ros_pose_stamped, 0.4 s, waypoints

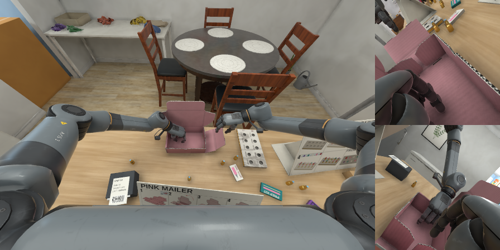R 502 -183 139, 1 37 -93, 0 93 37, 35, tips 17 3 124, 25 65 125, 6 44 75, -13 40 67. L 504 51 19, 0 0 -100, 0 100 0, 11, tips 16 -27 123, 25 -65 125, 6 -44 74, -13 -40 66. Base. Head 0 54. Camera 118 -1 722, 58 0 -81, 0 -100 0
right_pose: {position: {x: 0.5021, y: -0.1831, z: 0.1391}, orientation: {x: 0.001, y: 0.983, z: 0.186, w: 0.005}}
right_gripper: {position: 0.0352}
right_thumb: {thumb_x: 0.0166, thumb_y: 0.0029, thumb_z: 0.1239}
right_index: {index_x: 0.0252, index_y: 0.0653, index_z: 0.1253}
right_middle: {middle_x: 0.0056, middle_y: 0.0439, middle_z: 0.0751}
right_ring: {ring_x: -0.0131, ring_y: 0.0405, ring_z: 0.0667}
left_pose: {position: {x: 0.5042, y: 0.0509, z: 0.0192}, orientation: {x: 0.002, y: -1.000, z: 0.002, w: 0.001}}
left_gripper: {position: 0.0106}
left_thumb: {thumb_x: 0.0161, thumb_y: -0.0274, thumb_z: 0.1234}
left_index: {index_x: 0.0251, index_y: -0.0650, index_z: 0.1249}
left_middle: {middle_x: 0.0056, middle_y: -0.0440, middle_z: 0.0745}
left_ring: {ring_x: -0.0131, ring_y: -0.0402, ring_z: 0.0664}
base: {forward: 0.0000, left: 0.0000, turn_left: 0.000}
head: {pan: 0.000, tilt: 0.950}

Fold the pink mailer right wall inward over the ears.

right_pose: {position: {x: 0.5070, y: -0.2437, z: 0.0832}, orientation: {x: 0.002, y: 0.971, z: 0.241, w: 0.000}}
right_gripper: {position: 0.0231}
right_thumb: {thumb_x: 0.0169, thumb_y: 0.0153, thumb_z: 0.1236}
right_index: {index_x: 0.0250, index_y: 0.0620, index_z: 0.1248}
right_middle: {middle_x: 0.0056, middle_y: 0.0436, middle_z: 0.0750}
right_ring: {ring_x: -0.0130, ring_y: 0.0402, ring_z: 0.0667}
left_pose: {position: {x: 0.5040, y: 0.0518, z: 0.0082}, orientation: {x: 0.000, y: -1.000, z: 0.003, w: 0.001}}
left_gripper: {position: 0.0089}
left_thumb: {thumb_x: 0.0160, thumb_y: -0.0303, thumb_z: 0.1229}
left_index: {index_x: 0.0251, index_y: -0.0673, index_z: 0.1256}
left_middle: {middle_x: 0.0056, middle_y: -0.0440, middle_z: 0.0746}
left_ring: {ring_x: -0.0133, ring_y: -0.0402, ring_z: 0.0665}
base: {forward: -0.0001, left: 0.0000, turn_left: 0.000}
head: {pan: -0.001, tilt: 0.949}
